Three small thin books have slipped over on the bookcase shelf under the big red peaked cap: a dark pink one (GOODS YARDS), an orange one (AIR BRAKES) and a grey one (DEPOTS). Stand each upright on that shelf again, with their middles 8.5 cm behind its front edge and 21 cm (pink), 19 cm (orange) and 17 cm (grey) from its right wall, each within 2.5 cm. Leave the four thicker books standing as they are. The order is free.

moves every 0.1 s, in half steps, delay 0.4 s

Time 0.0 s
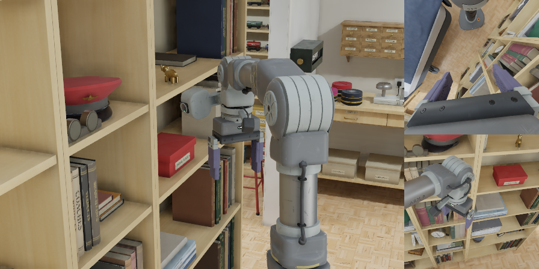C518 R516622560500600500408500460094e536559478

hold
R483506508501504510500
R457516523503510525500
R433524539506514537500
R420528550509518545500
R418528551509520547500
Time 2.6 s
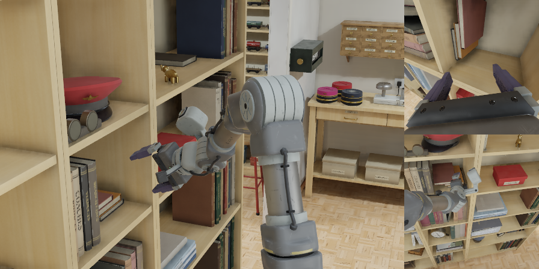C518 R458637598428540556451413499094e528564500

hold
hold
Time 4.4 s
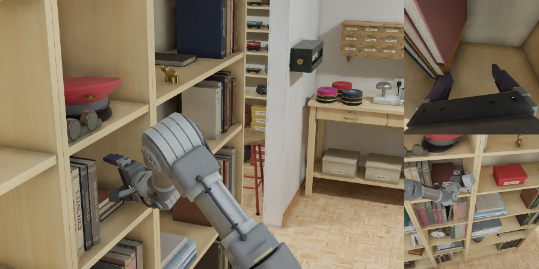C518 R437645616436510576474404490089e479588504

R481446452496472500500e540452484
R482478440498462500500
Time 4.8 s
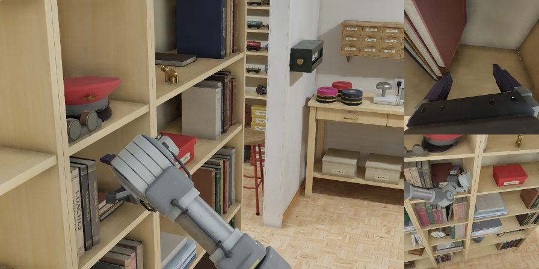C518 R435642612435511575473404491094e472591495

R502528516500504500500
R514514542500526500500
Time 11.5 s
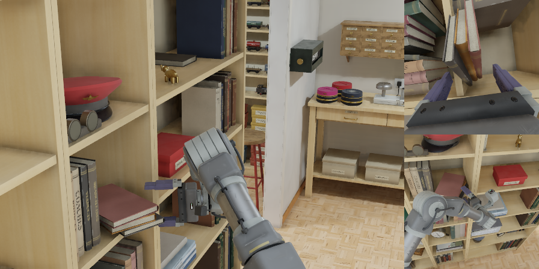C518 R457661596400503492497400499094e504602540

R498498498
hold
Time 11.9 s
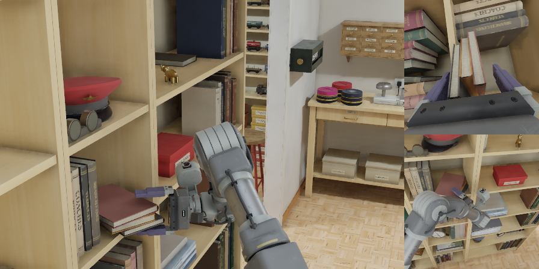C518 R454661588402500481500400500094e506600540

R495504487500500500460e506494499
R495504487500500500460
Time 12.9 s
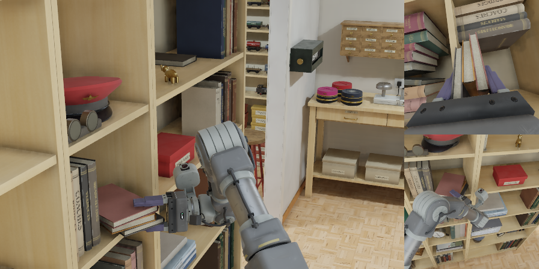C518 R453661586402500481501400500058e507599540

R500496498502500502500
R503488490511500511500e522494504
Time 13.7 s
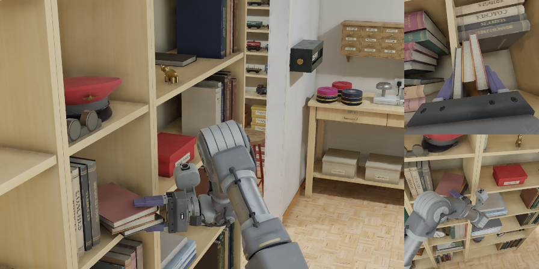C518 R453660585402497480504400493058e511598541

R506480497540510537500e548522525
R504484502539516534500e544522523
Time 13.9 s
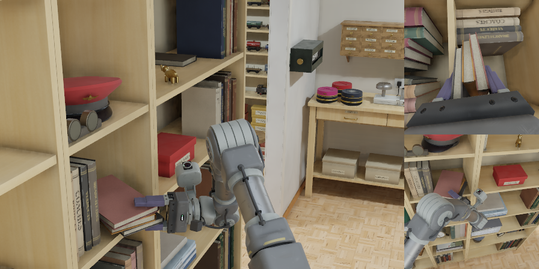C518 R454658583403490479514402483058e516598543

R504486504539520532500e534522520
R501490506537522530500e526524519
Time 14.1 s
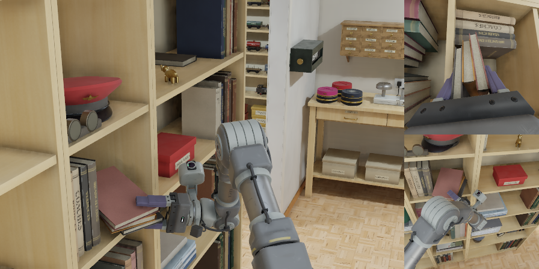C518 R454656583404483479523407472058e520599545

R497494508537524528500e530524519
R495496510538528524500e524524517
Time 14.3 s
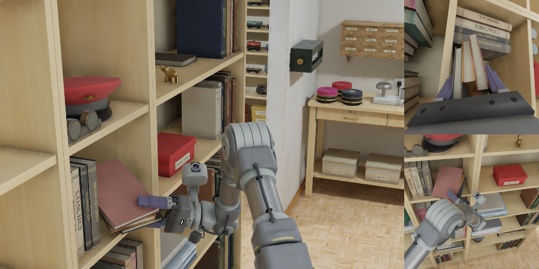C518 R455655583405476479530413461058e524601546

R493498509536530522500
R491498509536532518500
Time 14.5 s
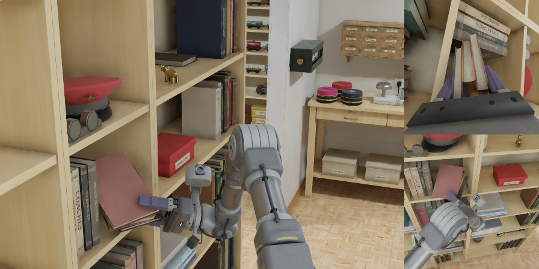C518 R455655583406471482534420450058e526603548

R489500507536534516500
R485502504537534512500
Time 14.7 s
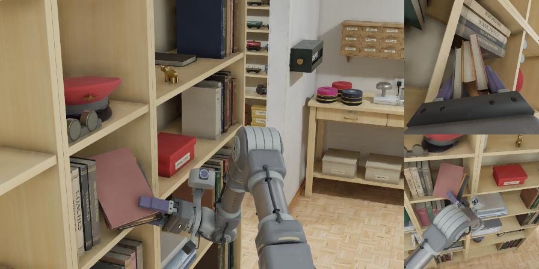C518 R454654584407466485536429440058e529605549

R484504502537536508500
R480502502536534504500
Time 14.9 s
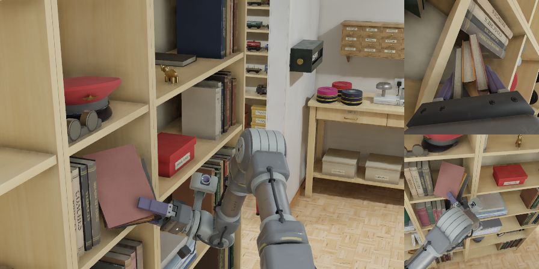C518 R454655585408462490534437430058e529606550

R476504497536536500500
R472504495535536496500
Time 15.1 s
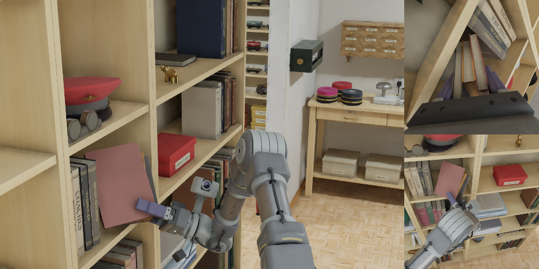C518 R453655586409459495528446421058e529607550

R471506493535538494500
R467510492533538490500e466482484
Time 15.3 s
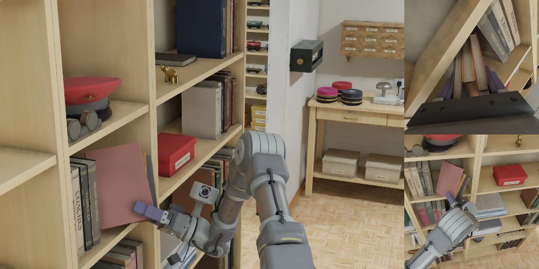C518 R452656586409458500521455413058e528607550

R463512490530538485500e456478479
R459514487528538481500
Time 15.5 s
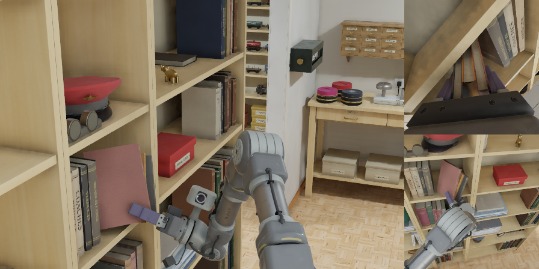C518 R450656586409458505511464408058e526606550

R458514483527540477500
R454512477525540475500e423462451
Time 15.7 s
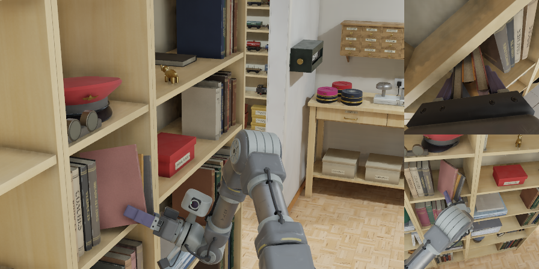C518 R448656586410458510503470405058e525606549

R452512475521538472500e381456425
R452510481512526467500e389448413
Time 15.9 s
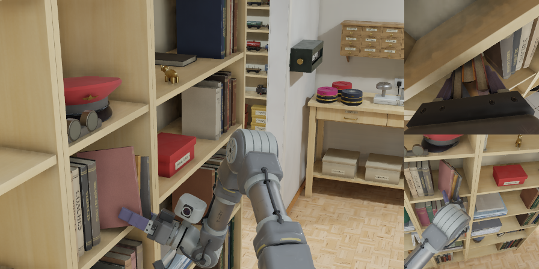C518 R445657585410460518489481402059e521604548

R451512487500512462500e426446422
R460514496490504463500
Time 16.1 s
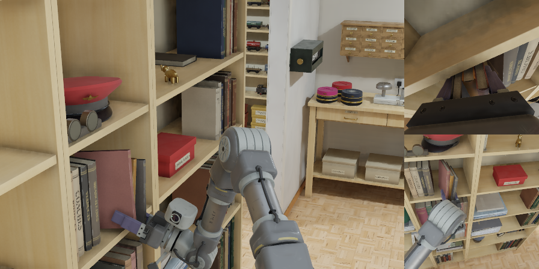C518 R443658584411461523480487403058e519603547

R470514501486500464500
R477514504489500471500
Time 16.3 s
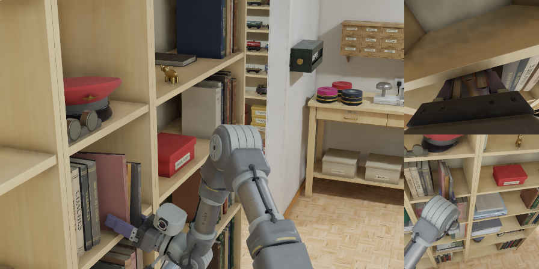C518 R439659582412467533466497406058e506598539

R479512504491500475500
R486510502494500483500
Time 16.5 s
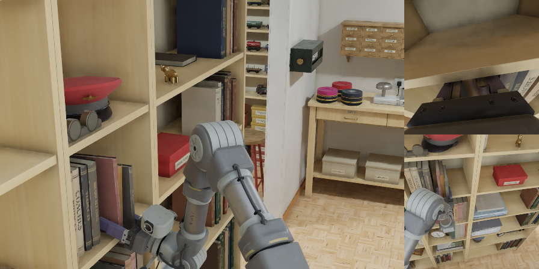C518 R434660581410476536463500407059e502594533

hold
hold
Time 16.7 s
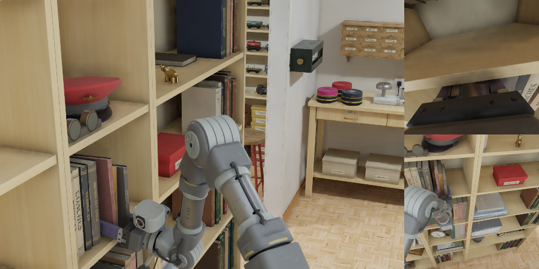C518 R433660581408485537463500407058e502591530

R496504502
hold
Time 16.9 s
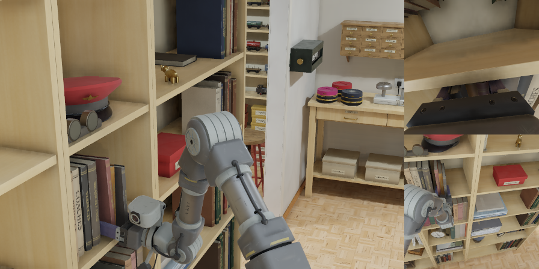C518 R431661581408491537462500407058e502589529

hold
hold
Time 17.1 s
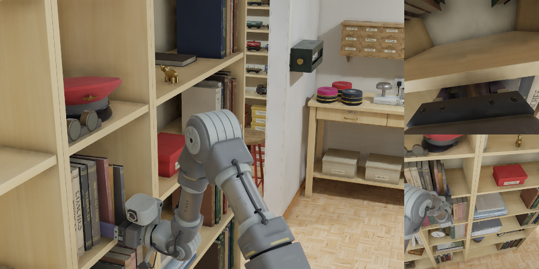C518 R431661581408493538462500407058e502589528

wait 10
R496504502498500496510
R496504502498500496506
hold
hold
R496498502
R483486506498500498500
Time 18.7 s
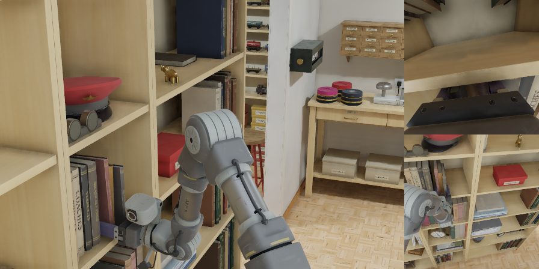C518 R431661581408493538462500407058e502589528

R466474514
R458474518498498498500
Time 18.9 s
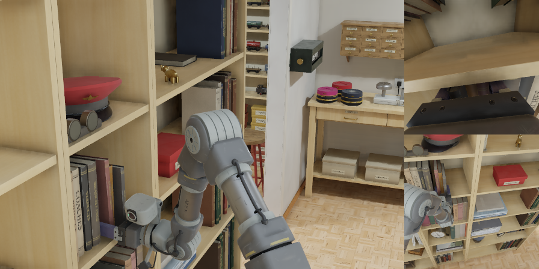C518 R431662581408494538462500407068e502589528

R462484516
R471492511
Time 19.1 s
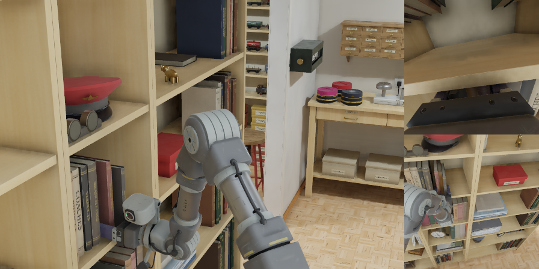C518 R430662582407495538462501407064e502588528

R477496512
R483498508
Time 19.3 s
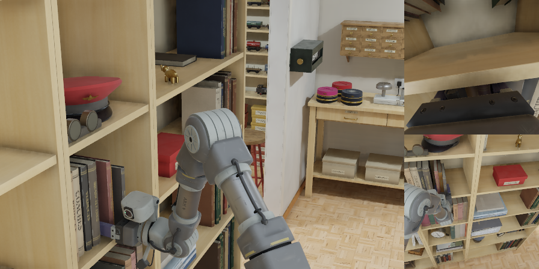C518 R429660583407495538462500407064e502588527

hold
hold
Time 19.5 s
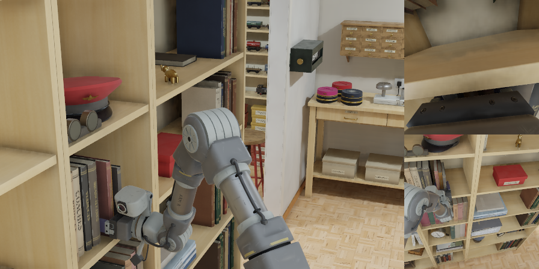C518 R424659584407496537463500407064e501588526

hold
R515500492
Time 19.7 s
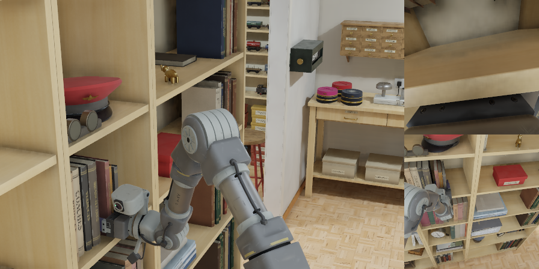C518 R423658585407496537463500407064e500588527

R536500484
R570500471
